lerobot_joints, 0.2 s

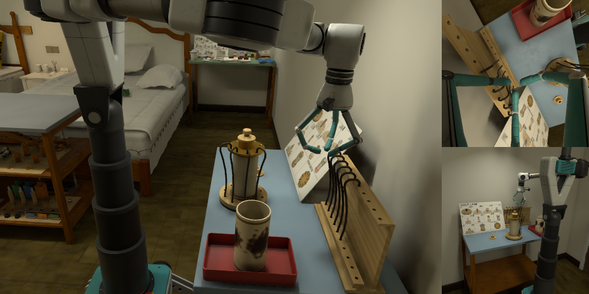R joints 87 33 -99 97 86 -80 -57, 600 -117 238, -1 0 -100, -52 85 0, 22, tips 0 -17 168, 15 9 168, -15 9 168. Torso joints 493. Base. Camera 338 -847 601, 0 91 -42, 100 2 2
{"j1.pos": 86.6, "j2.pos": 33.2, "j3.pos": -98.9, "j4.pos": 97.1, "j5.pos": 85.8, "j6.pos": -79.9, "j7.pos": -57.1, "grip.pos": 12, "thumb_x.pos": 0.0, "thumb_y.pos": -17.0, "thumb_z.pos": 168.0, "index_x.pos": 14.9, "index_y.pos": 8.7, "index_z.pos": 167.8, "middle_x.pos": -15.3, "middle_y.pos": 8.7, "middle_z.pos": 167.6, "t1.pos": 492.9, "forward.pos": 0.0, "left.pos": 0.0, "turn_left.pos": 0.0}

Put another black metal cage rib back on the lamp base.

{"j1.pos": 85.4, "j2.pos": 32.3, "j3.pos": -97.3, "j4.pos": 87.1, "j5.pos": 86.0, "j6.pos": -79.8, "j7.pos": -39.6, "grip.pos": 13, "thumb_x.pos": 0.0, "thumb_y.pos": -17.0, "thumb_z.pos": 168.0, "index_x.pos": 14.8, "index_y.pos": 8.7, "index_z.pos": 167.9, "middle_x.pos": -15.4, "middle_y.pos": 8.6, "middle_z.pos": 167.5, "t1.pos": 493.1, "forward.pos": 0.0, "left.pos": 0.0, "turn_left.pos": 0.0}
